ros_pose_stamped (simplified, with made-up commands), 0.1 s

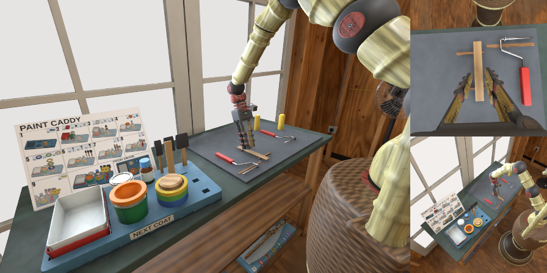R 574 102 900, -31 -13 -94, -37 93 0, 34. Base. Camera -153 516 1278, 89 -24 -38, -27 -96 -4
pose: {position: {x: 0.5737, y: 0.1022, z: 0.9001}, orientation: {x: 0.183, y: -0.968, z: 0.034, w: 0.169}}
gripper: {position: 0.0340}
base: {forward: 0.0000, left: 0.0000, turn_left: 0.000}

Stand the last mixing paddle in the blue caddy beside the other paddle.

pose: {position: {x: 0.5754, y: 0.1018, z: 0.8833}, orientation: {x: 0.183, y: -0.968, z: 0.034, w: 0.168}}
